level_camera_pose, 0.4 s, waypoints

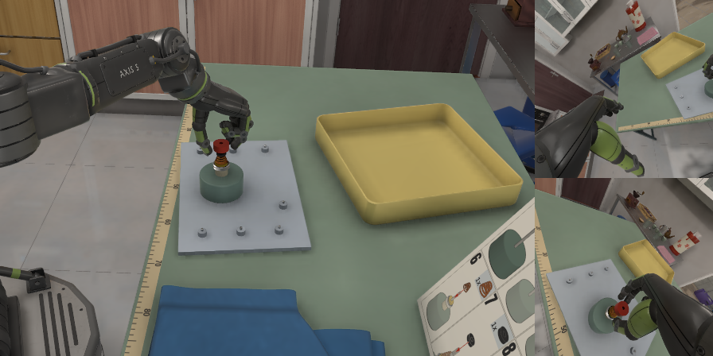R -59 565 872, 0 100 0, 82 0 58, 33, tips 15 23 124, 24 71 126, 7 71 125, -10 40 66, -21 39 59. L -242 353 1131, 0 100 0, -93 0 -36, 96, tips 15 12 123, 21 -106 124, 4 -106 125, -13 -107 122, -28 -104 102. Base. Camera 674, 2 59 81, 100 -4 0
R485641468500600500582500558033t500500500i500500500m500500500r500500500l500500500 L439588533500600500407500464096t500500500i500500500m500500500r500500500l500500500 B500500500

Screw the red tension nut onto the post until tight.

R486641468501600500534500594033t500499500l500499500
